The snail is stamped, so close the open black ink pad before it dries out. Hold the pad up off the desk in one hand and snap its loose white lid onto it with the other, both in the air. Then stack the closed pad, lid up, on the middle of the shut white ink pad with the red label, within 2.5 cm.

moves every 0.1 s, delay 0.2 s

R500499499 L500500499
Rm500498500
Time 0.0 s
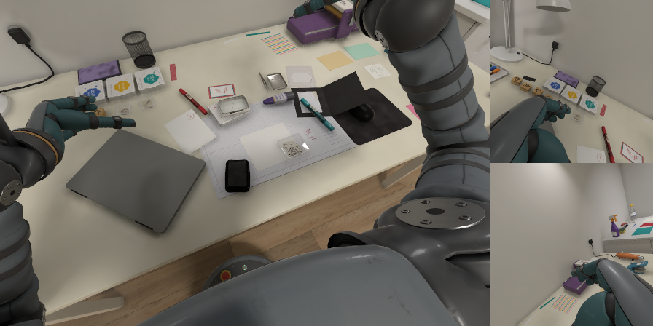C560 R531542361448547571569476568096t515488623i521606624m504606625r487607622l472604602e585572294 L431573317547554570585493448096t515512623i521394624m504394625r487393622l472396602e410597231

Ri498500500m500481499r500489501l500498501
R500500498i496500500m500456485r500458494l502476507
Ri495500500m502446462r502437467l506446496
Rm502461457r503451448l507440468
Ri498500500m502484471l505464455
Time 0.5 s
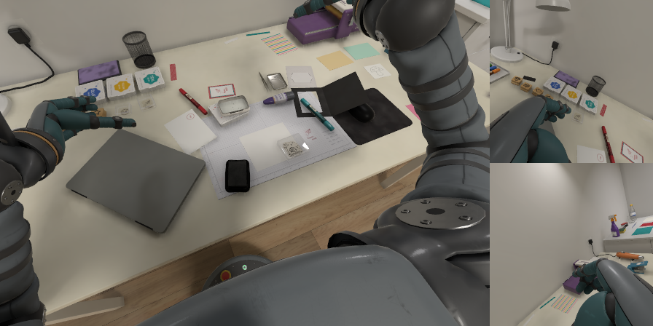C560 R531542361448548571570476568080t515488623i517606624m504559608r488560612l474574609e585572294 L431574317547554570585493448096t515512623i521394624m504394625r487393622l472396602e410597231

Rl501490466
Rm500499494l500501485
Rm500500495r500501495
Rl500501497 Lm500502500
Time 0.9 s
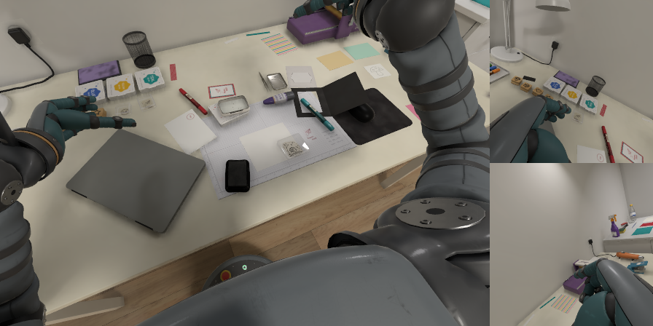C560 R531542361448548571570476568072t515488623i515605624m506544579r490539571l479538564e585572294 L431574317547554570585493448096t515512623i521394624m504394625r487393622l472396602e410597231

Li498500500m500519499r500511501l500502501
Li496500500m500544485r500542494l502524507
Li495500500m501554462r502563467l506554496
Lm502539457r503549448l507560468
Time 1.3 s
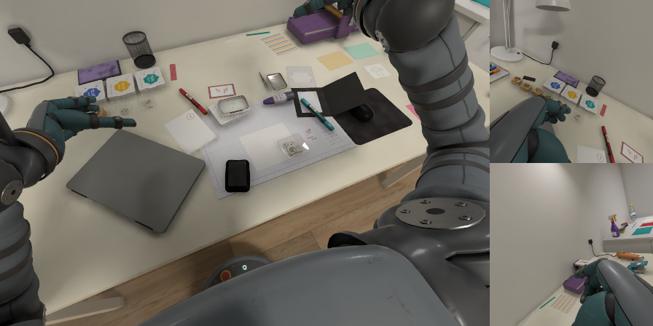C560 R531542361448548571570476568072t515488623i515606624m506544574r490540566l478539560e585572294 L431574317547554570585493448096t515512623i520394624m504408625r487402622l472398604e410597231

Li498500500m502516471r502521458l505536455
Ll501510466
Lm500501494l500499485
Lm500500495r500500498l500499496
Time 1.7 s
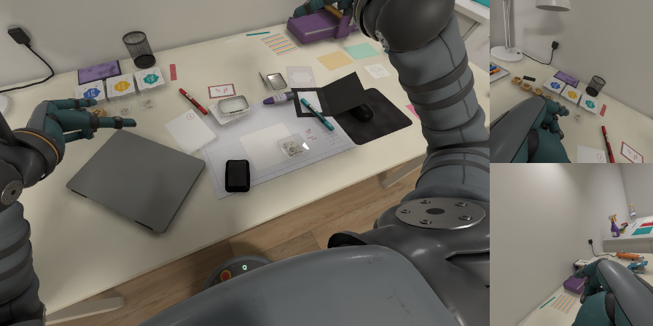C560 R531542361448548571570476568072t515488623i515606624m506544574r490540566l478539559e585572294 L431574317547554570585493448071t515512623i516395624m506456580r490461572l479463569e410597231

R499501499500499500500t500506502i500495502 Lr500500498l500499497
R497503500499497499500t500511502i500489502 Lr500500498
R495508501498495498500t500509501i500491501 Lr500500498
R492512503498492497500t500511502i500489502m500500499r500500499l501500499
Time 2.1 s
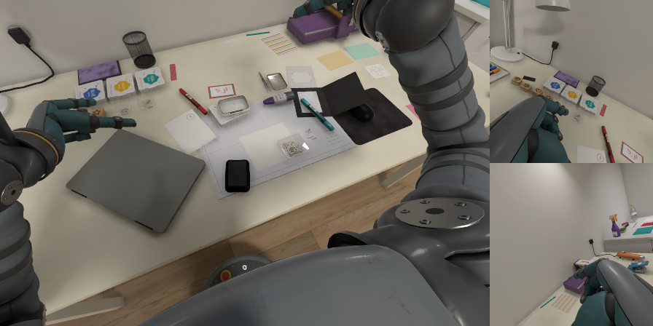C560 R531543361447548570569476569067t515491624i515602625m506544574r490540566l478539559e585572294 L431574317547554570585493448072t515512623i515394624m506456574r490461569l478461560e410597231

R489516505497489496500t500499499i500500499m501500500r499500500l501500500 Lr500499499l501500500
R487520506496487495500t500501500i500498500m501500500r499500500 Lr500499499
R485524507495485494500t500516500i500483500m500500498r500500498l500500499
R484526507494484494500t500500499i500501500m499500500r501500500l500500501
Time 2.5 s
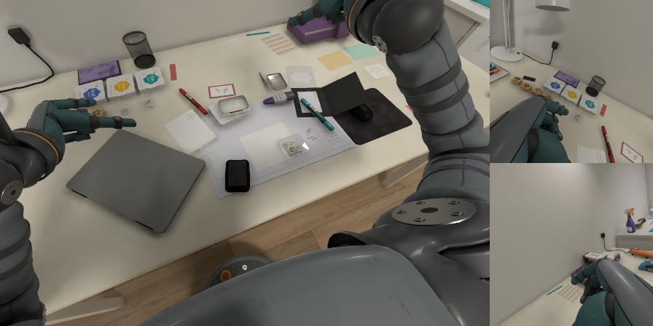C560 R526549363440554560557476579054t515500625i515593626m507544574r490540566l479539559e586574292 L431574317547554570585493448072t515512623i515394624m506456574r490460567l479461559e410597231

R483526508494483494500t500504500i500496500l501500500
R483525508495483494500t500492499i500510499r500500501l500500501
R483525508495483494500
R482526508495484493500
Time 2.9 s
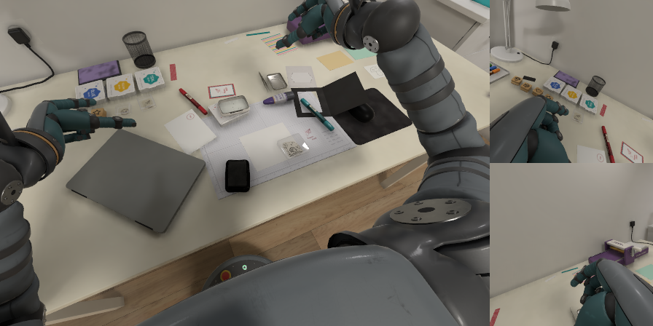C560 R519562366434564538533479592045t515505625i515587626m506544574r490540566l479539559e587575290 L431574317547554570585493448072t515512623i515394624m506456574r490460566l479461560e410597231

R482526508495484493500
R482526508494483494500
R482526508494483494500
R482526508495484493500
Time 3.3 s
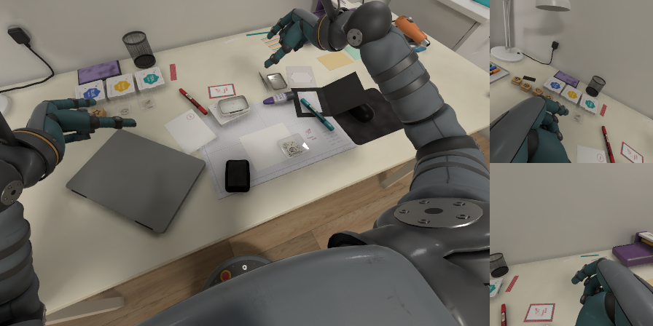C560 R511574369434573515506486599053t515500625i515593626m506544574r490540566l478539560e583575294 L431574317547554570585493448072t515512623i515394624m506456574r490460566l479461560e410597231

R482527507496485494500
R483529505496486495500
R484530503496488495500
R485530502498491496500
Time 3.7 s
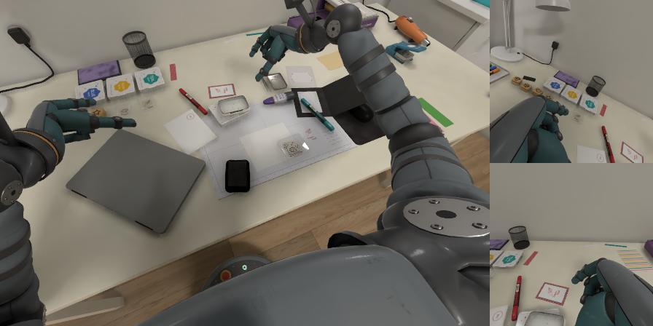C560 R503587372440579492481495598053t515500625i515593626m506544574r490540566l478539560e574577301 L431574317547554570585493448072t515512623i515394624m506456574r490460566l479461560e410597231

R487528500499495498500
R491525498499498499500
R494520497500499499500
R496513498
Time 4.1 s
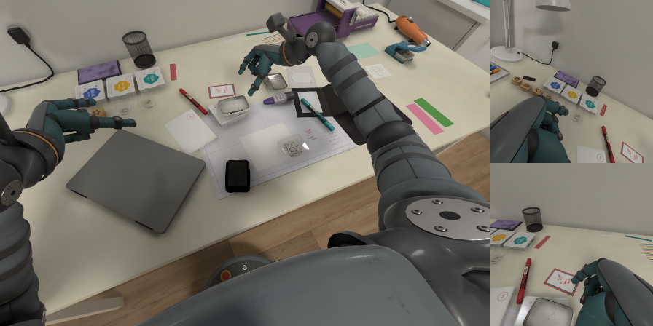C560 R497600373445582482469500595053t515500625i515593626m506544574r490540566l478539560e566580304 L431574317547554570585493448072t515512623i515394624m506456574r490460566l479461560e410597231

R498507498
hold
hold
hold
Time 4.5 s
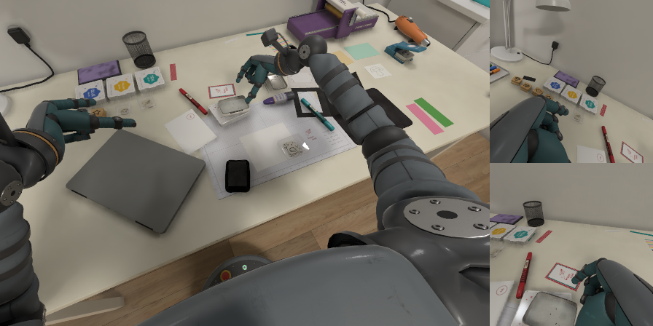C560 R496606372446582482468500595053t515500625i515593626m506544574r490540566l478539560e565583303 L431574317547554570585493448072t515512623i515394624m506456574r490460566l479461560e410597231

hold
hold
R500498498
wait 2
R499500499
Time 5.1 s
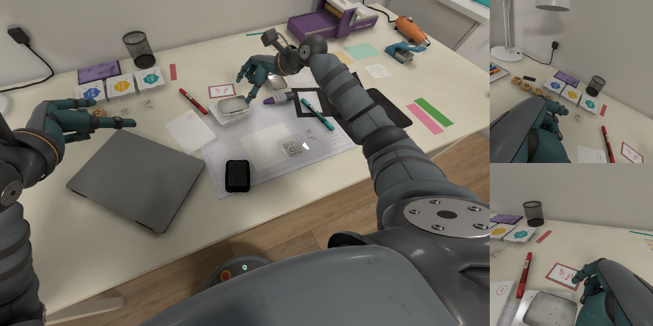C560 R496605372446582482468500595053t515500625i515593626m506544574r490540566l478539560e565582303 L431574317547554570585493448072t515512623i515394624m506456574r490460566l479461560e410597231

R497504498
R495509497
R493516495
R491520495
R491519495
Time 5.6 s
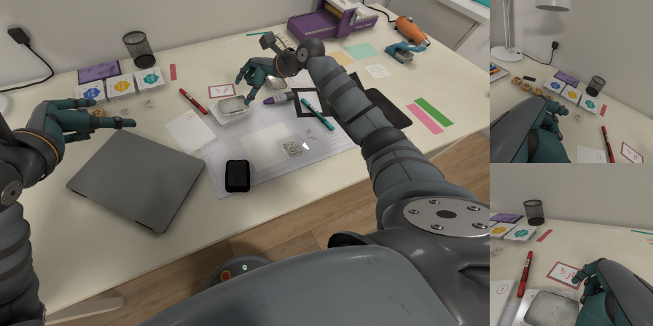C560 R494607372446582482468500595053t515500625i515593626m506544574r490540566l478539560e565583302 L431574317547554570585493448072t515512623i515394624m506456574r490460566l479461560e410597231

R492515496
R494511496
R496506497
hold
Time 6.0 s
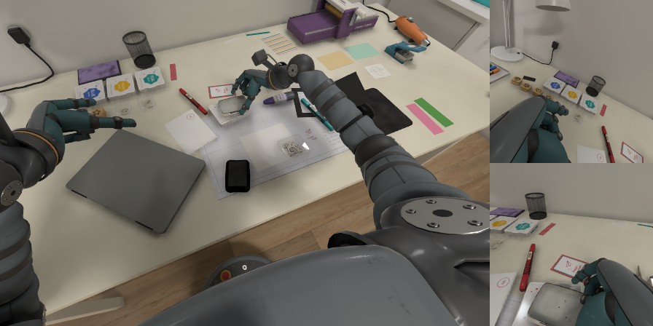C560 R491616370446582482468500595053t515500625i515593626m506544574r490540566l478539560e563587301 L431574317547554570585493448072t515512623i515394624m506456574r490460566l479461560e410597231

hold
R500499499t500502500i500499500
Rt500504500i500496500
Rt500504500
Rt500504500i500496500
Rt500504500i500496500
Rt500504500
